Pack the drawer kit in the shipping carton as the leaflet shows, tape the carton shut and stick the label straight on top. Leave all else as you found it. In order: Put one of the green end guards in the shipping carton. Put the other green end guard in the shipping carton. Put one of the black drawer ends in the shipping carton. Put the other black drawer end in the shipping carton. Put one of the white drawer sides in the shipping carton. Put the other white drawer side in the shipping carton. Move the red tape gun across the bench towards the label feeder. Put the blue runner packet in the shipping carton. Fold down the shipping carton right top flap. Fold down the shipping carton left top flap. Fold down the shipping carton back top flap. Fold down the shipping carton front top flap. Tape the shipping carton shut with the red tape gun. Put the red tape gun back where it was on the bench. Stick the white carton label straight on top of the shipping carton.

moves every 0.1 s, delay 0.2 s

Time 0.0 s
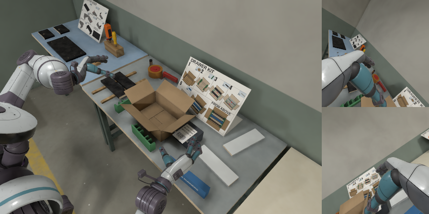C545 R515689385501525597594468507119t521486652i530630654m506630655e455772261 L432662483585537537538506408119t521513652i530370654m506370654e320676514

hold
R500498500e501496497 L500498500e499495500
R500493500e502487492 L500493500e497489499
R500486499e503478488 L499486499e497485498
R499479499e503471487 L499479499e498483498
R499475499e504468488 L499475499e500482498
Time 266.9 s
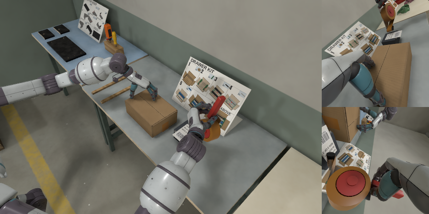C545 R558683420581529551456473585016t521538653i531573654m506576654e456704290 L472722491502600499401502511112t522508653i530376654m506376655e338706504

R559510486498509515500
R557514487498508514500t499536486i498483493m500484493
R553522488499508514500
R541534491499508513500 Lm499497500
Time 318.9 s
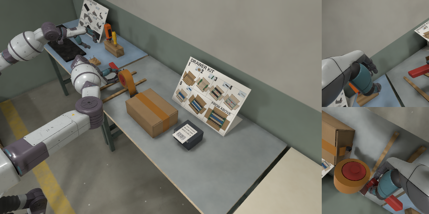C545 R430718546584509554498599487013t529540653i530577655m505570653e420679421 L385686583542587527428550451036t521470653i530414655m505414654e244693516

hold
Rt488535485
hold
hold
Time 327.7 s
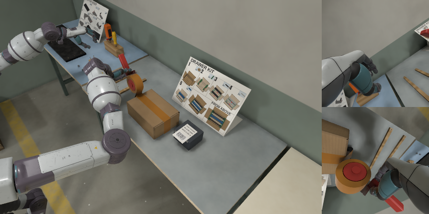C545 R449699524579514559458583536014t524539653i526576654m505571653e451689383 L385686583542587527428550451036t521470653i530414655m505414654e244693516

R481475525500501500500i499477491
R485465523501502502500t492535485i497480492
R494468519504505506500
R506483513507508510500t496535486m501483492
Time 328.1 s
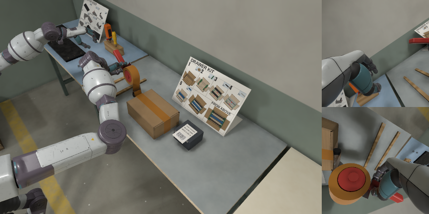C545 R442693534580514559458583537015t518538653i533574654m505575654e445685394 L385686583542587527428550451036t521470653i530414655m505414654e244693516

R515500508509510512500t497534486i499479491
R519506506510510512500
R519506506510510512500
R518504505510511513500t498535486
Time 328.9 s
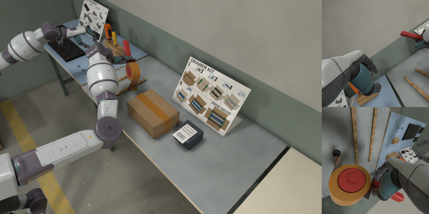C545 R451688541586528543449556565015t517539653i531574654m504575654e439689400 L385686583542587527428550451036t521470653i530414655m505414654e244693516

R518504506510510513500
R518504505509511512500
R518504505509511512500
R519504505510511513500
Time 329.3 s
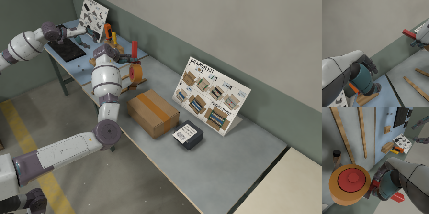C545 R459691544586538535451536580016t517539653i530574654m504574654e436694401 L385686583542587527428550451036t521470653i530414655m505414654e244693516

R519505505510510513500
R519505505510510513500
R519504506510510512500t501535486i499478491
R519505505510511512500e497501502
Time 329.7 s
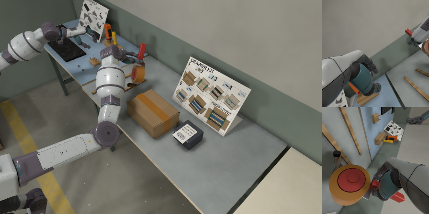C545 R466694545582549528460516590016t517538653i530574655m504574654e434698402 L385686583542587527428550451036t521470653i530414655m505414654e244693516

R519505505510511513500e502495499
R519503505510511513500e502494498
R519504505510510513500e500496501
R519504505510510513500t502536486e501495500
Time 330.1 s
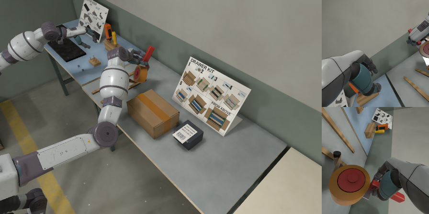C545 R474697548577560524473496596016t517538653i529574654m504574654e432698403 L385686583542587527429550451036t521470653i530414655m505414654e244693516

R519504505510510514500e502493500
R519504504510511514500e503491500
R519504504510511513500e502491501
R520505504510511513500t504536486e500493501
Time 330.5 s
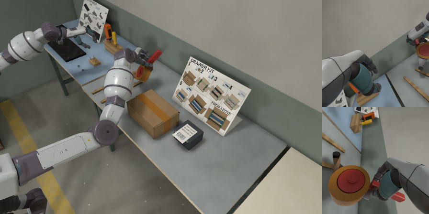C545 R482699549568570523489479597016t517538653i529574654m504574654e433696404 L385686583542587527428550451036t521470653i530414655m505414654e244693516

R518504504510509512500e502492501
R514503503508508510500e501493501
R509500502505505506500e500495501
Rm503485494e499499500
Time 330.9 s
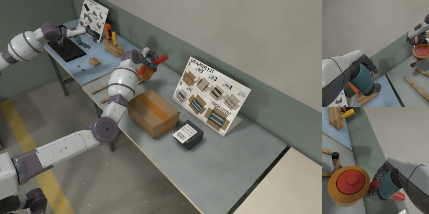C545 R489702551559577523507467594016t517538653i529573654m504574653e433692405 L385686583542587527428550451036t521470653i530414655m505414654e244693516

R500499500501500501500
R499499500501500501500
R500499499t506537485
hold
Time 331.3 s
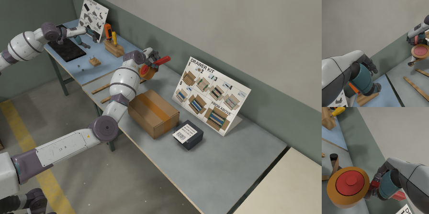C545 R492703552555580525515462591016t517538653i529573654m506574654e433691406 L385686583542587527428550451036t521470653i530414655m505414654e244693516

R500498499500500501500
R499498500 B505504500
Rt508537485m500484493 B513511500
R499500502500500501500 B522519499
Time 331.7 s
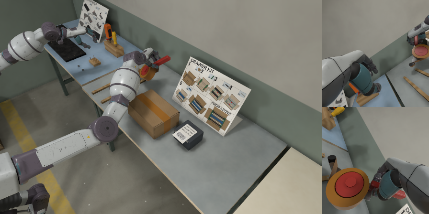C545 R492703552555580525515461591016t516538653i529572654m507574654e433692405 L385686583542587527428550451036t521470653i530414655m505414654e244693516

R500503504 B530526499
B537531499
B541534499
B543535498
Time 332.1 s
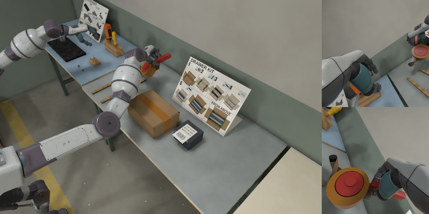C545 R494703561554580526515461591016t517537653i529572654m506574654e435692415 L387685592542587527428550451036t521470653i530414655m505414654e246693526

Rt509538485 B541534498
B538532499
B532527499
B525521499
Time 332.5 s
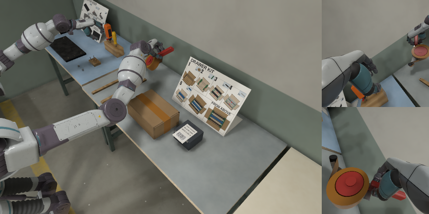C545 R499703582555580525516461591016t517537653i529572654m506574654e440692435 L393686614542587526428550451036t521470653i530414655m505414654e251693547

B516513500
L499496496501500500500
R499495496501500501500m500486494 L499496496
hold
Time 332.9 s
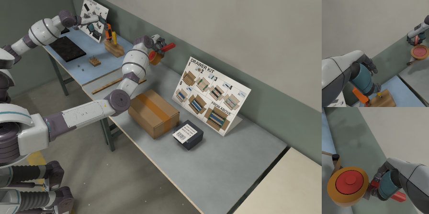C545 R502704596555580525516461591016t519537653i529573654m506573653e443692449 L396687628542587526428549451036t521470653i530414655m505414654e254693561

hold
Rt509538485m501487495
hold
hold
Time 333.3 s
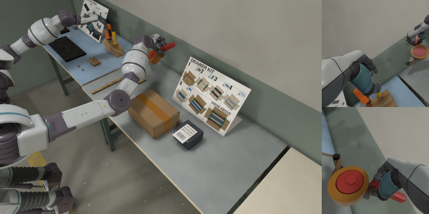C545 R502702595554580525516460590016t519537653i529573654m505573653e443692449 L396685627542587527428550452036t521470653i530414655m505414654e254693561

hold
R500499498500500501500
R503508495500502505500
R507519492499504510500
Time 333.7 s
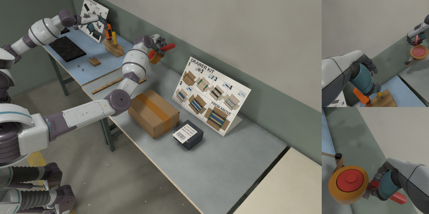C545 R502703595554580525516461591015t520537654i529573654m505572653e443692449 L396686627542587527428550452036t521470653i530414655m505414654e254693561

R511529488499505515500
R513533485499506517500
R514536483498507518500t508539484m501489495e501502497
R514537483498507519500e504496497
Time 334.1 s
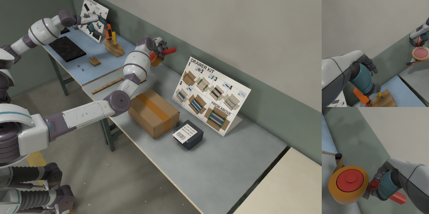C545 R504710593546586522524464590015t520537654i529573654m505572653e442693449 L396686627542587527428550452036t521470653i530414655m505414654e254693561

R513534484499508519500e504495498
R511531485499508519500e500497501
R506524488499509518500e498495503
R502519491500510517500e500492503
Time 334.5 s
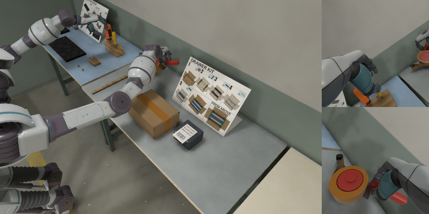C545 R509726586525595517541473587015t521537654i529573654m505572653e443694448 L396686627542587527428550452036t521470653i530414655m505414654e254693561

R500513493500509514500e501492502
R500511494500507512500t506539484m502490497e500493501
R499509495500505509500e501495501
R499507496500504508500e500496500
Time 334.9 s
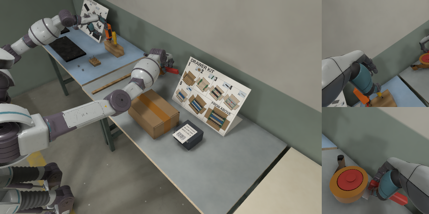C545 R510735582505599515556485581015t522537654i529574654m505571653e443691449 L396686627542587527428550452036t521470653i530414655m505414654e254693561

R498507496500504507500e500498500
R498507496500504508500e499498501
R498507496500504508500e499498501
R498507496500505508500e500499500
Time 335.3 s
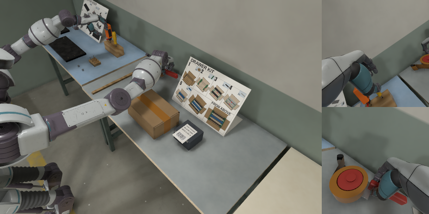C545 R509739580495599515563491577015t521537654i529574654m506572654e443690449 L396686627542587527428550452036t521470653i530414655m505414654e254693561

R498506497500504507500e500497500
R498505497500504506500e501497500
R499503497500502504500e500498500
hold
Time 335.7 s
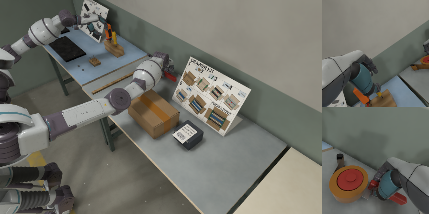C545 R508743579487598516568498573015t521537654i529574654m506572654e443690450 L396686627542587527428550452036t521470653i530414655m505414654e254693561

R500499499500500501500
hold
hold
R499499500500500500500t502521494i500489496m500494498
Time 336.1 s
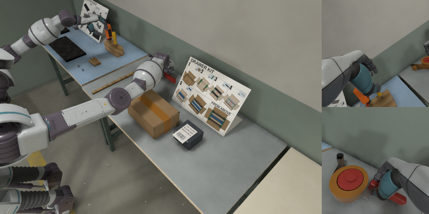C545 R507744578484597516569500572015t521537654i529574654m506572654e443690450 L396686627542587527428550452036t521470653i530414655m505414654e254693561

Rt501500500i500499500m500499500
Rt500499500i500501500m500501500
hold
Rt500501500i500501500m500501500
R500500500t500500499i500501500m500501500
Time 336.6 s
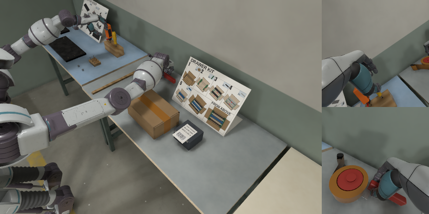C545 R507744578484597516569500572019t522534654i529575655m506573654e443690450 L396686627542587527428550452036t521470653i530414655m505414654e254693561

Rt500497499i500505499m500505499
Rt500495499i500508500m500510500
Rt500492499i501510500m500512500
Rt500496500
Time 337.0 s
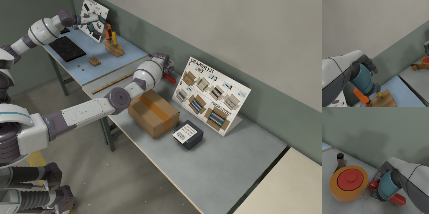C545 R507744578484597516569500572025t521533653i529578654m506577654e443689450 L396686627542587527428550452036t521470653i530414655m505414654e254693561

Rt500499500
hold
R501496499
R502488498t500501500
